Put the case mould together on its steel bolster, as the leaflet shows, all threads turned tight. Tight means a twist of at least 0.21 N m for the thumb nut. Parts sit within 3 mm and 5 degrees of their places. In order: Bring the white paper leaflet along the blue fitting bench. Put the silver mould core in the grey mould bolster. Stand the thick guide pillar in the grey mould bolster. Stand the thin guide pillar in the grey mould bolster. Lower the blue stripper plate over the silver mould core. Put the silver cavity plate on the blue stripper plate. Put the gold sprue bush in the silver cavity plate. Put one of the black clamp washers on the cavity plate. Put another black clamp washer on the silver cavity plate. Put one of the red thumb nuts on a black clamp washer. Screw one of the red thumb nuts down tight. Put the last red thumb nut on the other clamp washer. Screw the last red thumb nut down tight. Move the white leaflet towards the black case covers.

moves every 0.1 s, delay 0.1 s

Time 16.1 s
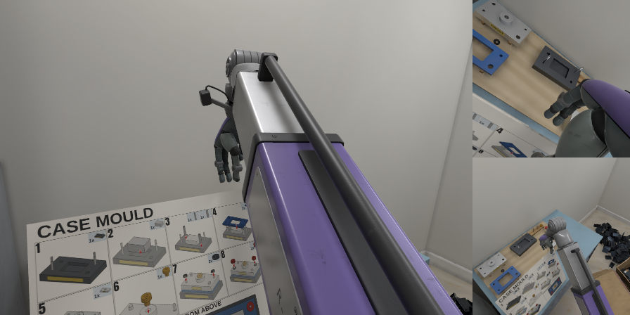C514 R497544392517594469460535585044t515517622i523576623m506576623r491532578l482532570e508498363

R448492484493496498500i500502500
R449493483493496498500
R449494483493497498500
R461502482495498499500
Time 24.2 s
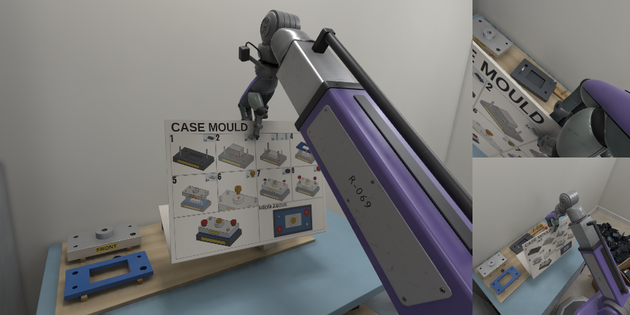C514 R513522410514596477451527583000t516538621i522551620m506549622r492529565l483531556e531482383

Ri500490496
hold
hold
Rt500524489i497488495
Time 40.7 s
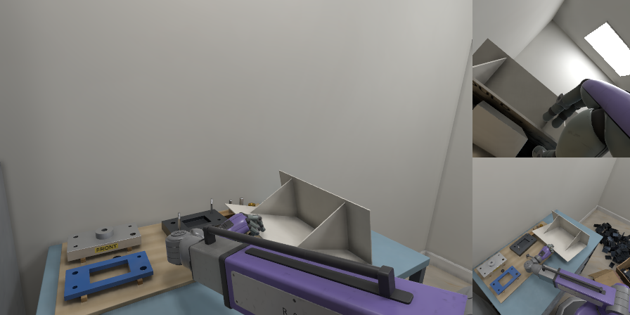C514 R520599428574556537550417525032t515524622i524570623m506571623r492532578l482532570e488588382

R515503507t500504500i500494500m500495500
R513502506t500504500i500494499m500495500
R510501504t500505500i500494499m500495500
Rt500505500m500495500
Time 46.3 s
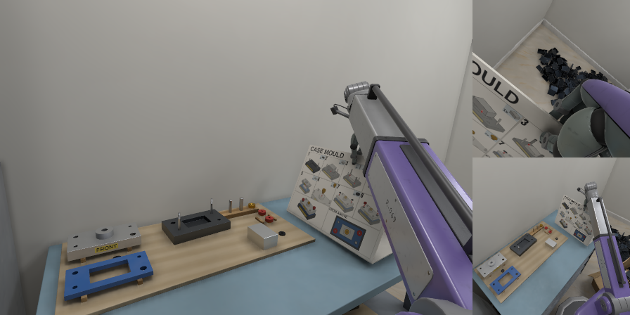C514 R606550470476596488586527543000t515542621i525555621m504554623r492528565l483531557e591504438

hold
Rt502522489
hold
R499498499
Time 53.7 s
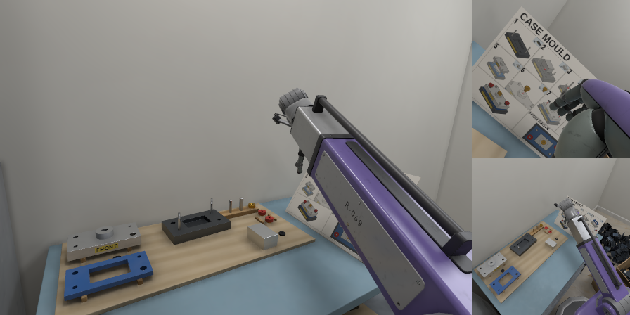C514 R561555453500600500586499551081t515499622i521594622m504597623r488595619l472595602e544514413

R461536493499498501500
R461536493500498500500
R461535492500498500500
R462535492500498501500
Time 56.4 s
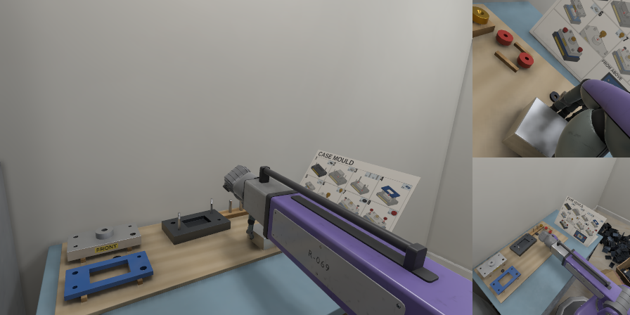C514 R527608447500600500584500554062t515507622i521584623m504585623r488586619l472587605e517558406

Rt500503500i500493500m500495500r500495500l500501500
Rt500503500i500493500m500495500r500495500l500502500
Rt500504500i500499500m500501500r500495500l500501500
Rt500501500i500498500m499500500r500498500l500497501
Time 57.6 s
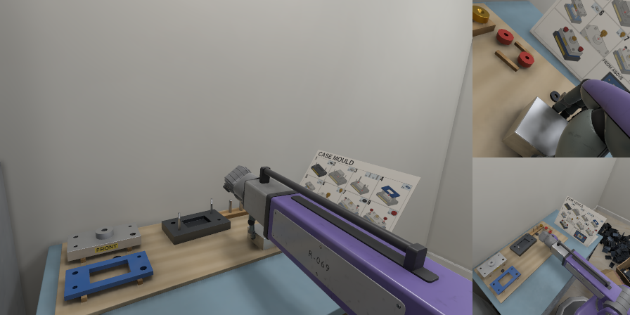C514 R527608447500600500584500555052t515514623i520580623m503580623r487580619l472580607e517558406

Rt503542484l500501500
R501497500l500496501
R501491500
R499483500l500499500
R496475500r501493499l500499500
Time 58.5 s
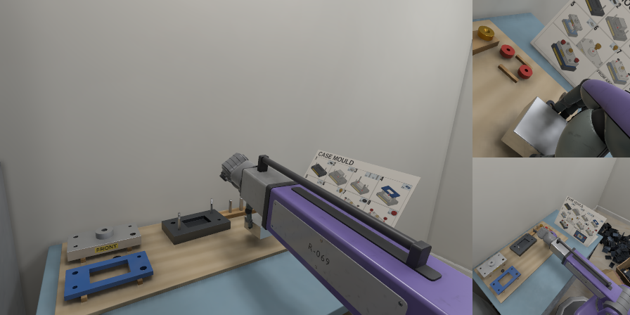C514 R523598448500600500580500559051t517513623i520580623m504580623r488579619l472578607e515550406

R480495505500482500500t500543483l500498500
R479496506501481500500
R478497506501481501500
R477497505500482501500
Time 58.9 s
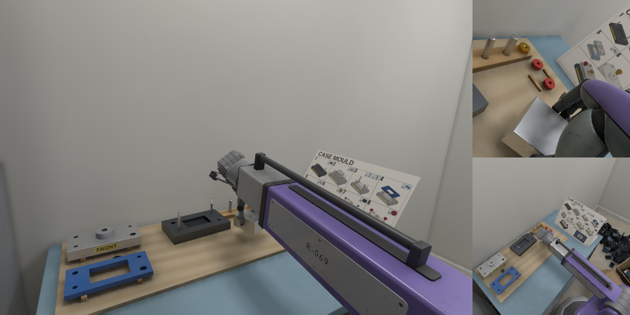C514 R515597451501600500562500579051t516513623i520580623m504580623r488579619l472578607e512549404

R477497506500482501500
R478497506500482501500
R479497506500481500500
R478497506501481500500
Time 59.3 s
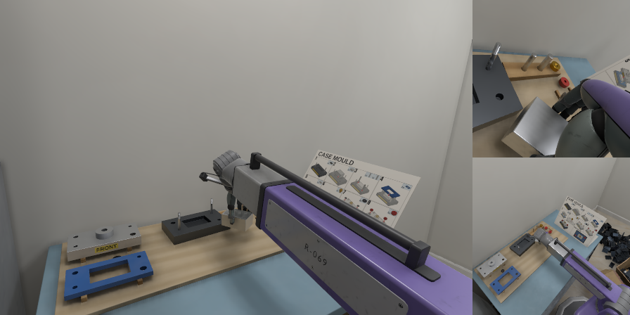C514 R505597453500600499539501592051t516513623i520580623m504580623r488579619l472578607e510549405

R478497506501482501500
R478497505500482501500
R478497505500481501500
R478497506500482501500t499543483i501473495r500494500
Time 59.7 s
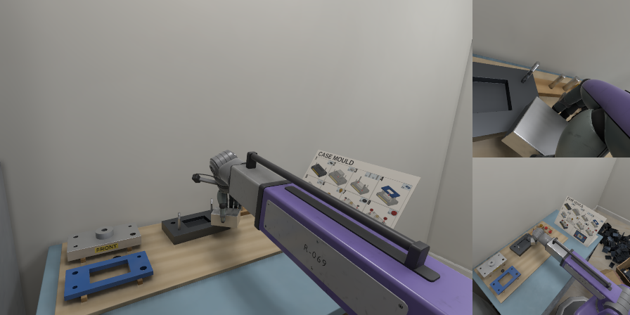C514 R495597456501600500513500599051t516513623i520580623m504580623r488579619l472578607e507549406

R478498506500482501500
R478498505500482501500
R478497505500482501500
R478496506500481501500
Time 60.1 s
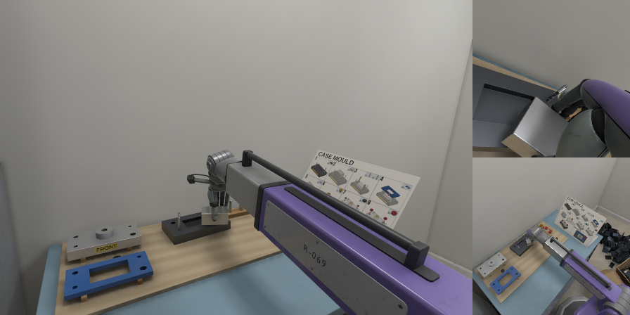C514 R485597459501600500486501599051t515513623i522579623m504580623r488580620l472579607e505549410

R478497506500481501500
R478497506500482501500
R480499505500482501500
R483502504500482501500
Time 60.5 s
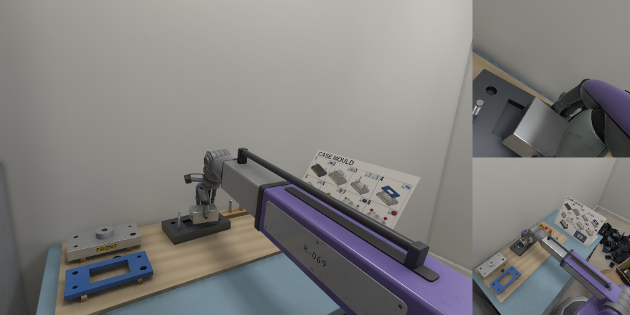C514 R475597462500600500460501592051t515513623i522579623m504580623r488580620l472579607e502549416

R489502503500486501500
R495500501
hold
hold
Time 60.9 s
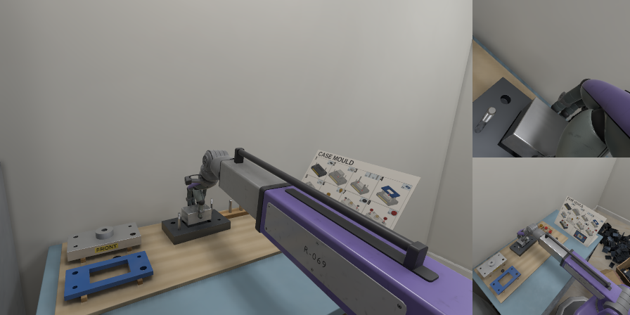C514 R470598463500600500443500582051t515513623i522579623m504580623r488580620l472579607e501550420

hold
R502497500
R502499500500500501500
R503501499500500502500
R503502499
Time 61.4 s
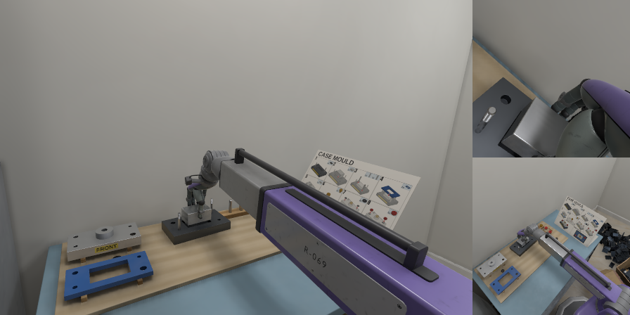C514 R470599463499600500443500582051t515513623i522579623m504580623r488580620l472579607e501550421

R502502499
R501502499
R501502499
R501502499
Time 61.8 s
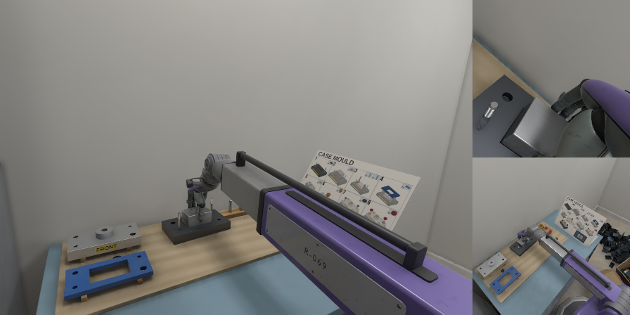C514 R470601463498600500443499582051t515513623i522579623m504580623r488580620l472579607e502552420

R501502500t502543483m500487497r501493499l499497501
R501502500
R501502499
R501502499
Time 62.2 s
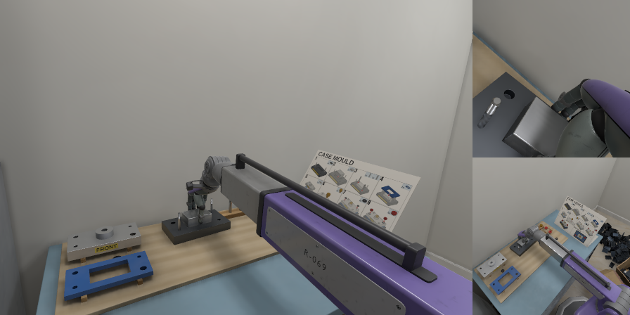C514 R470603463498600500443499582051t515513623i522579623m504580623r488580620l472579607e502554420

R501501499
R502501499
hold
R501497500
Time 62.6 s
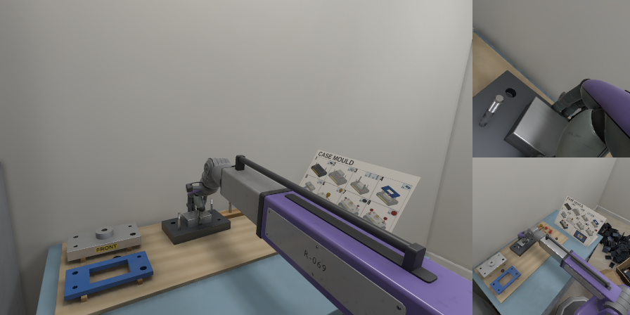C514 R470604463498600500443499582051t515513623i522579623m504580623r488580620l472579607e502555420

hold
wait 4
R502499499t500529493i499482498m500491499r500496500l500499500
R502498499t500507499i500496500m500498500r500499500
Rt500499500i500501500m500501500r500501500l500501500
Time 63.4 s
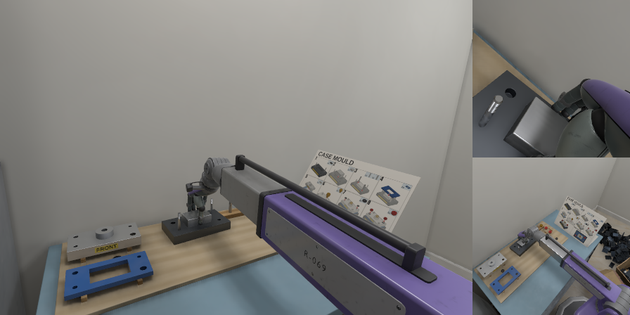C514 R470604463499600500443500582052t515513623i522580623m504580623r488580620l472579607e502555421

R502496499
R501492499t499500500i500501500m500501500r500501500l500501500
R501488499t500500499m500501500r500501500l500501500
R501483499t500497499i500503500m500504500r500504500l499504499
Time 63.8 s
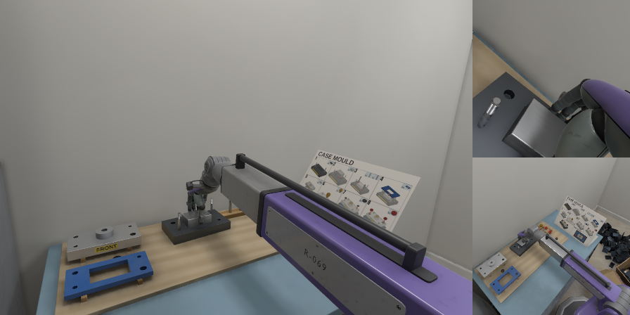C514 R470602463498600500443499582057t515510623i522582623m504582623r488581620l472580607e502554420

R502477499t500494499i500506500m500507500r500507500l499506498
R502467499t500493500i500509500m500509500r500510500l500508498
R501461500t500494500i499509499m500509500r500510500l500508497
R501472500t500498500i499505499m500505500r499505500
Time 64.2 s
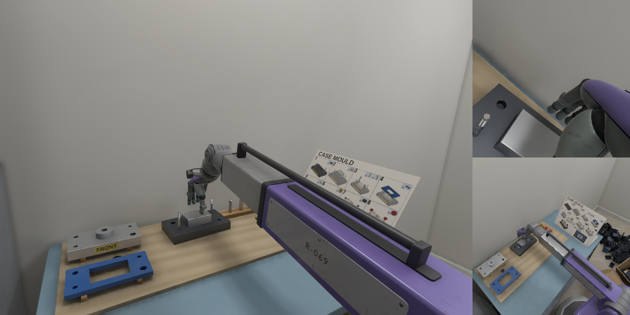C514 R470591463498600500443499582070t515504622i522589623m504590623r488590620l472588605e502546420

Ri499501500
R501498499t500501500m500499500r500498500
Rm500498500
Ri500499500
Rm500498500
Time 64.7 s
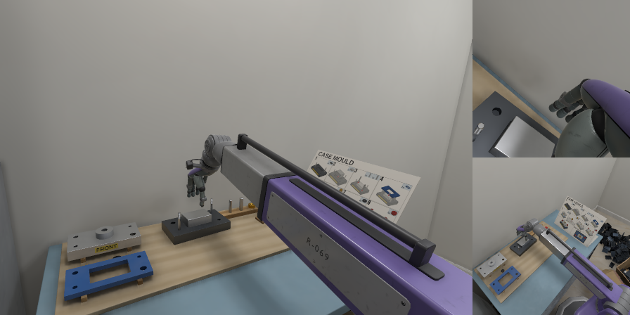C514 R470586463498600500443499582074t515503622i521592622m504592623r488592620l472592603e502540421

Rt500497500i499503499m500489499r500494500l500499500
Rt500492501i497508498m500473493r500477496l502485503
Rt500489500i495511497m502453473r501452480l505461498
Rt500490500i496509497m502460470r503449463l508448479
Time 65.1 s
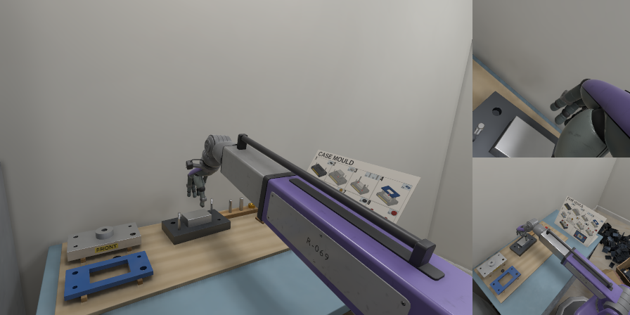C514 R470587463498600500443499582071t515498623i519596621m504572620r488577618l473583605e502540421

Rm502477478r501466469l508458469
Rm501493491l504480474
Rm501495492l503494484
Rm500496493r501499497l502499493
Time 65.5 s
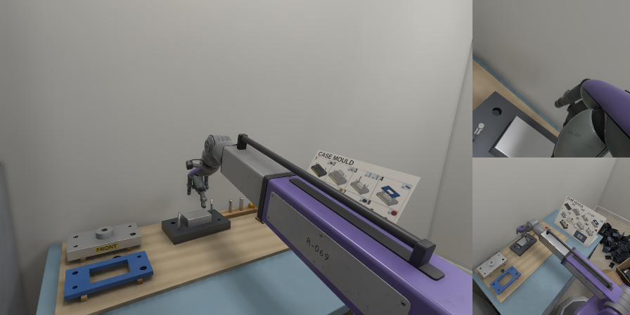C514 R470587463498600500443499582066t515490622i516603619m506540593r490533585l480534577e502540421

R510499507t500503500i500497501r501498493l502499495
R525499519500501500500t500507500i500494502
R536499528t500510500i499491503
R540498531500502500500t500510499i499490502
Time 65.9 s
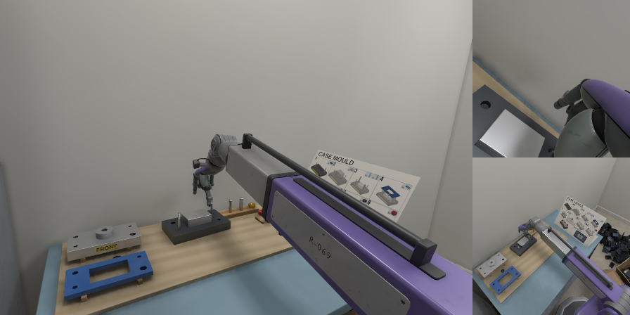C514 R476587468498600499444499583058t515495622i516599620m506536587r491531579l482533571e505540424

R540498532t500510499i500490502r500500499
R539499531500501499500t500510500i500490502
R539499531501501499500t500511500i500493501
R540499531501502499500i500492500
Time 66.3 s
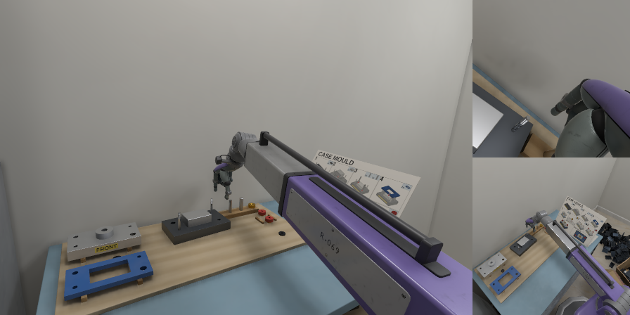C514 R492587481499600499445500584039t515507622i515587623m506536587r491531579l482533570e518540436

R540499531t500506500i500491500
R539499531t500504500
R534503526500501499500t500504500i500493500
R523510517501502499500t500506500i500494500
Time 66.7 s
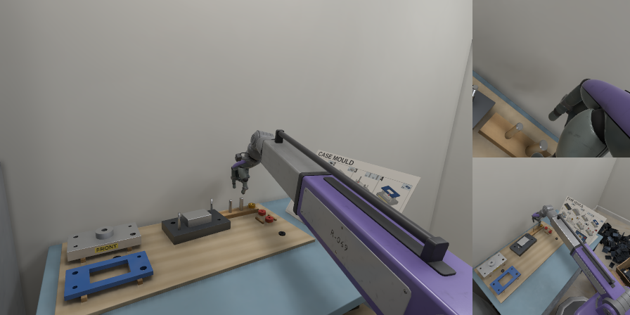C514 R509587495499600499447500585026t515516622i515578623m506536587r491531579l482533570e531540448

R513512509t500507500
R506507503t500506500
R502501500500500500500t500499499i500498500
Rt501513496i501482497m500499497r500499497l501499498
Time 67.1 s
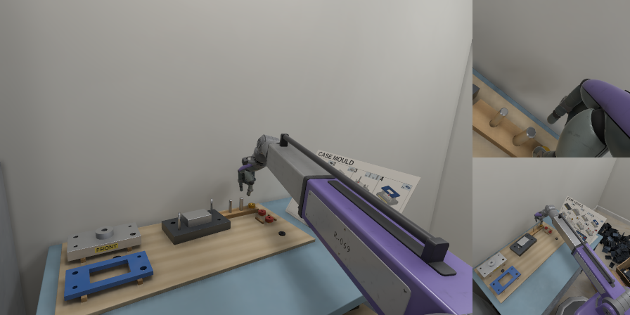C514 R513591499500600500448500585017t515523622i516572623m506536587r491531579l482533570e536543452

Rt500501500i499500500m501500500r500500499l500500501
Rt501509498i501494499m500500499r500500498l500499500
Rt502520493i503484495m500499497r500499496l501500498
R500498498t500501500i500502500m500500501r500500499l500500501
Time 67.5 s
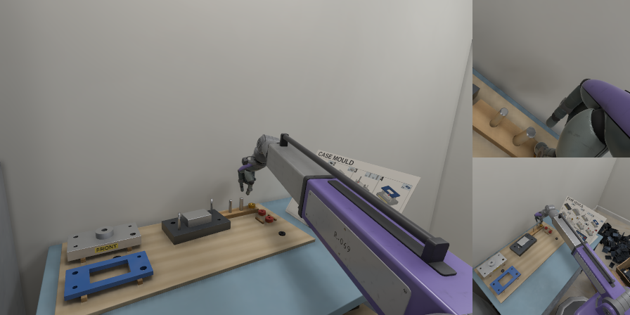C514 R513591499500600500448500585006t516529620i516565622m506536586r491531578l482532570e536543452

Rt499491503i498510502m500501502r500500501
hold
Ri499507501
hold
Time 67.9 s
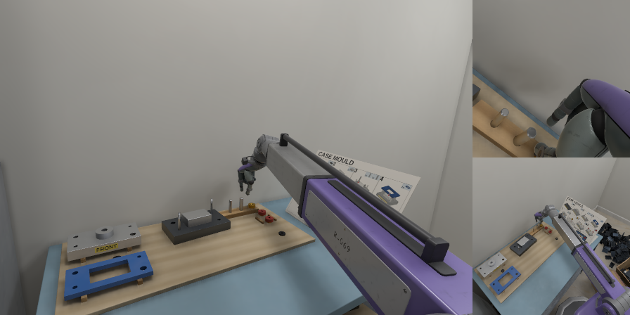C514 R513591498500600500448500585012t515526622i515570623m506536587r491531578l482532570e536543452

hold
R496507498
R492516497
R493519498
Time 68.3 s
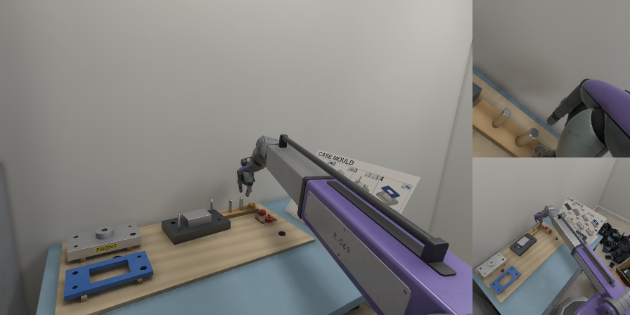C514 R512593498500600500448500585015t515524622i515571623m506537587r491531578l482532570e535544452

R498518499
R500514499
R501509499
R501504499
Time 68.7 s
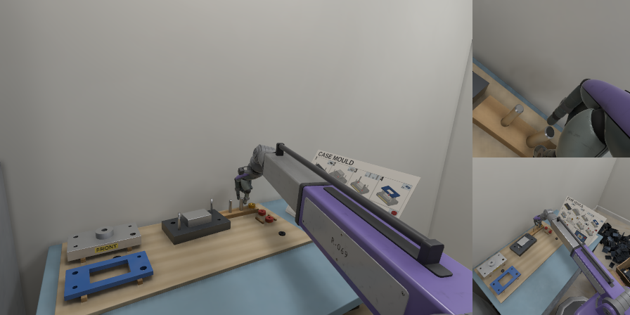C514 R510600498500600500448500585015t515524622i515571623m506537587r491531578l482532570e534551452

R501501499
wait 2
Rt500502500i500499500
R501498499t500506500i500496500
Ri500496500
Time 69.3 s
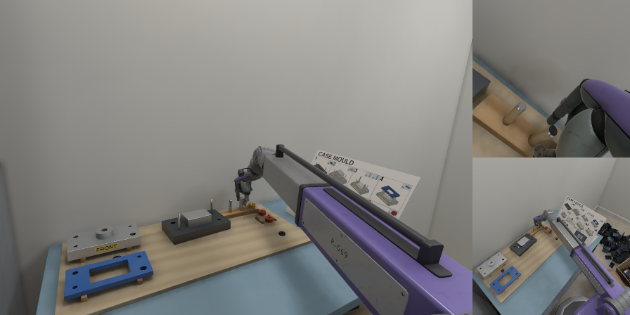C514 R510601498500600500448500585013t515525622i515570623m506537587r491531578l482532570e534552452

R501499499t500505500i500495500
Rt500504500i501495499
Rt500504500i501495499
Rt500504500i500498500
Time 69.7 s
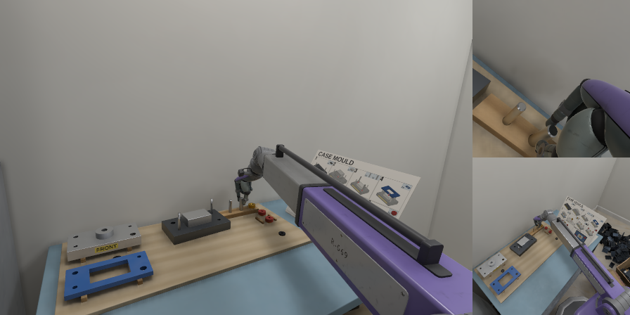C514 R510601498500600500448500585004t515531622i516564622m506537587r491531578l482532570e534552452

Rt500504500i500502500
Rt500504500i499507501
Rt500502499i500501500
Rt501508497i501492498m500499498r500500497l501500499
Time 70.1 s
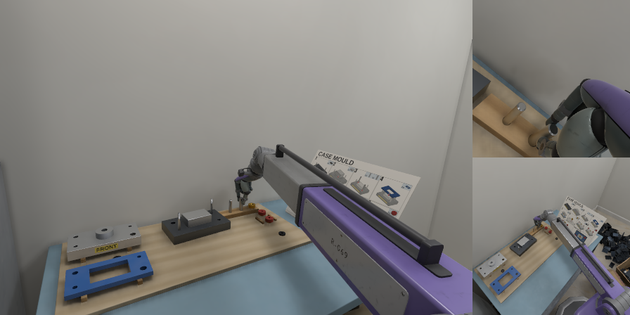C514 R510601498500600500448500585001t515536622i515567623m506537587r491531578l482532570e534552452

Rt501512495i502485497m500498496r500499496l502499496
Rt501513495i502487497m500498496r500499496
Rm500498496r500499496l502500496
Rm500498496r500499496l502500496
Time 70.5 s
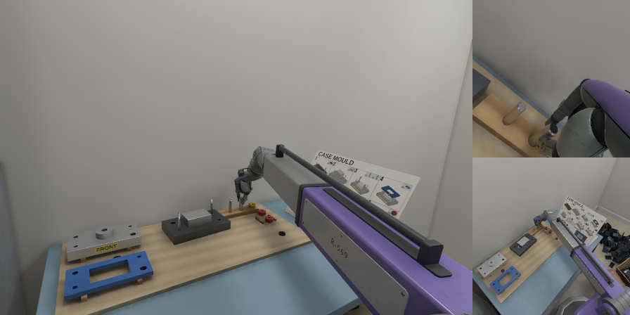C514 R510601498500600500448500585000t515537621i516563622m506535583r492530575l483531567e534552452

Rm500499496r500499496l501499496
Rm500499496r500499496l501499496
Rm501499496r500499496l501499496
R501498499m501499496r500499496
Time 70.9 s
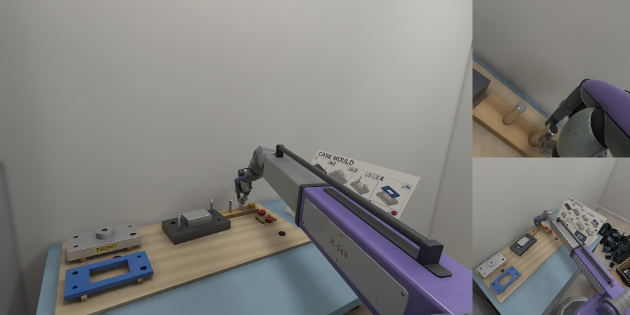C514 R510601498500600500448500585000t515537621i516563622m506533578r492529571l484530561e534552451

R501493499m500499496r500499496l500500498
R501486499m500499496r500499496l500501499
R501478499
R500470499t502512495m500500497r500500497l500501499
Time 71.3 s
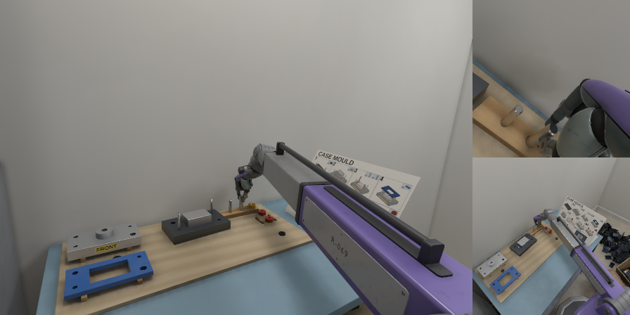C514 R510598498500600500448500585000t515537621i516563622m507532574r492528567l483530558e534550451

R497460498
R492454494
R481457486m500500498r500501497
R469467478
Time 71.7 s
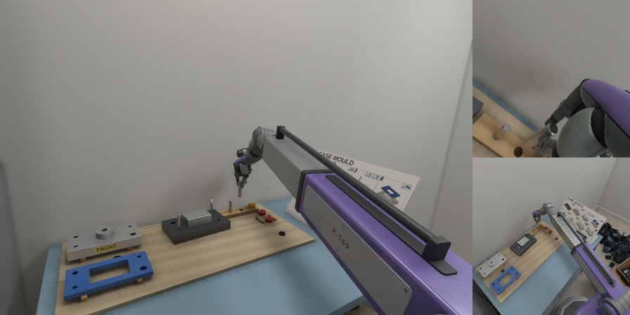C514 R508581496500600500448500585000t516537621i516563622m507532571r492528566l483531557e532537451

R460481472
R457493469
R456498468
R456498468
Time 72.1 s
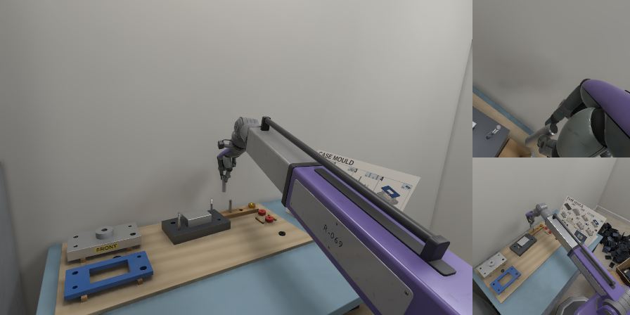C514 R491575485500600500448500585000t516537621i516563622m507532570r492529564l483531557e519530441

R456498469
R456499469
R456499469
R456500469
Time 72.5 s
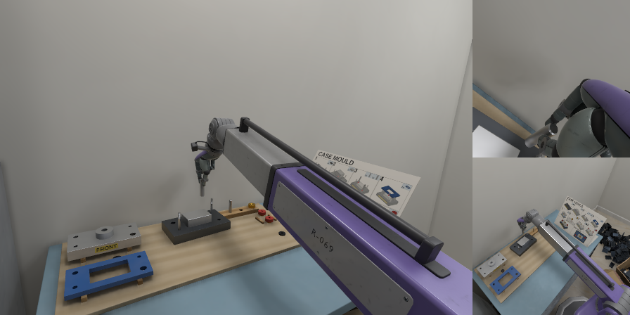C514 R472575472500600500448500585000t516537621i516563622m507532570r492529564l483531557e503530430

R457506470
R461515472
R472526479
R483534486
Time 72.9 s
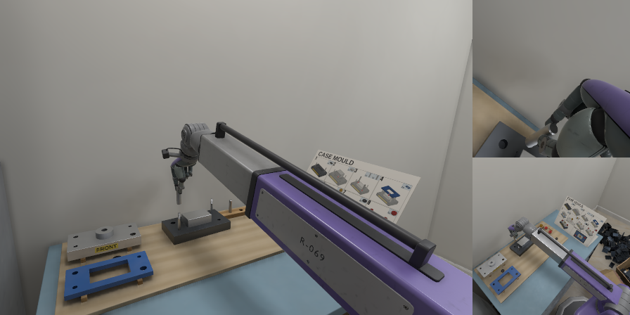C514 R454580460500600500448500585000t516537621i516563622m507532570r492529564l483531557e487533419

R493532493
R498524497
R501511499
hold
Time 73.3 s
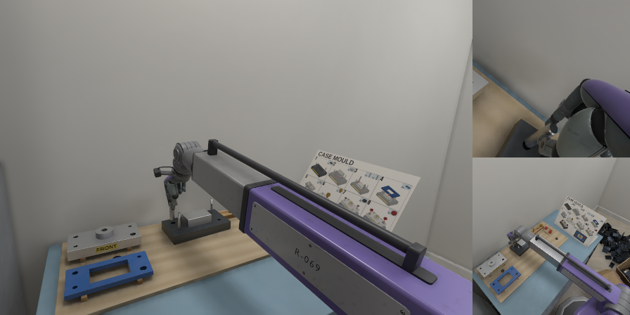C514 R451592458500600500448500585000t516537621i516563622m507532570r492529564l483531557e483544416

hold
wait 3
R502498500
hold
hold
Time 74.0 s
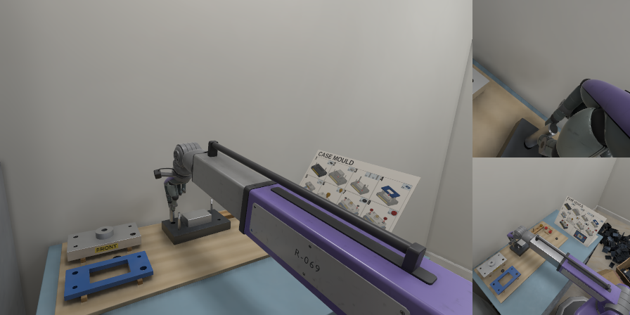C514 R451593458500600500448500585000t516537621i516563622m507532570r492529564l483531557e484545416

hold
R502499500501500501500
R502499499503500502500
R503500499
R502502499
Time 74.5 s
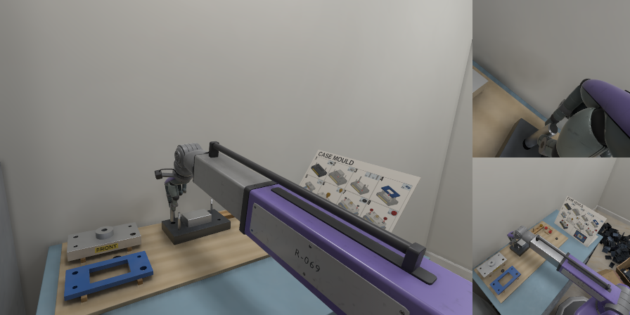C514 R451593458499600502448498585000t516537621i516563622m507532570r492529564l483531557e484546415

R501504500501500500500
R501504499
R501504499
R501504499
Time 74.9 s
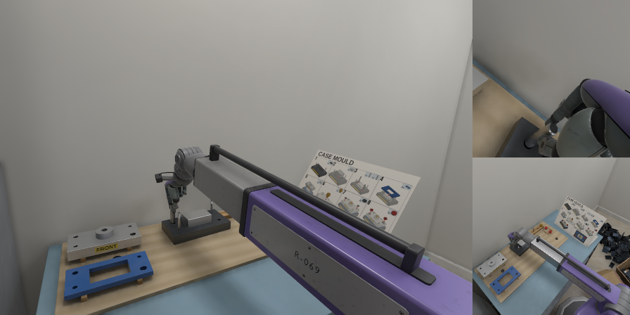C514 R451595458499600503448497585000t516537621i516563622m507532570r492529564l483531557e485547414

R501504499
R502504499
R502504500
R501503500
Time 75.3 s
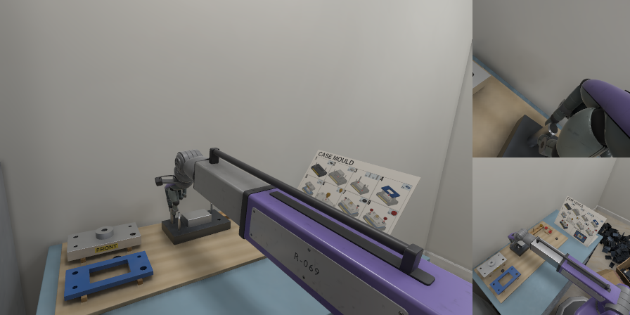C514 R451597458499600503448497585000t516537621i516563622m507532570r492529564l483531557e485550414

R501502500
R501500499
hold
hold
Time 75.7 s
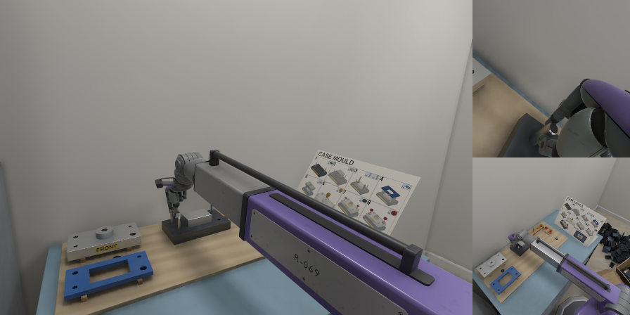C514 R451598458499600503448497585000t516537621i516563622m507532570r492529564l483531557e485551414

hold
Rt501506498i501494499r500500499
Rt500499500i500499500r500499500
Ri500501500r499500500
Rt500499500r500500499
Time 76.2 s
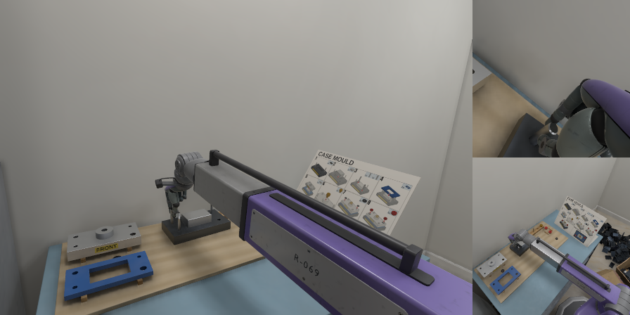C514 R451598458499600503448497585000t516537621i516564623m507532570r492529564l483531557e485551414

Ri500501500r500500499
Rt500499500i500501500
Rt500496500i500504500
Rt500495500
